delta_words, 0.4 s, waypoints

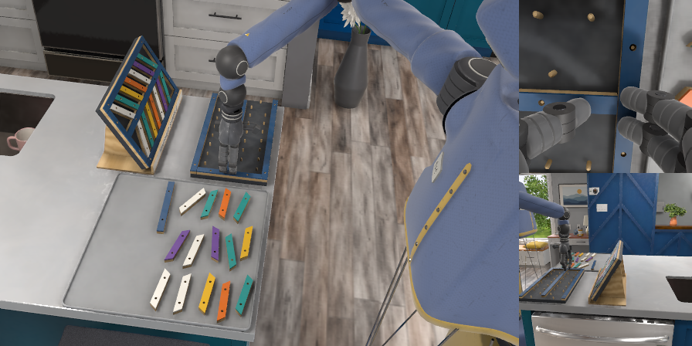R -16 1174 1324, 0 100 0, -12 0 -99, 26, tips 0 -25 177, 15 23 178, -15 23 178. Base. Camera 2149, 4 67 74, 100 -6 0

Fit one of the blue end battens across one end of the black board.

R left 7 up 13 near 4 ccw 4 close 1t500501500i500500500m500501500 B500500500
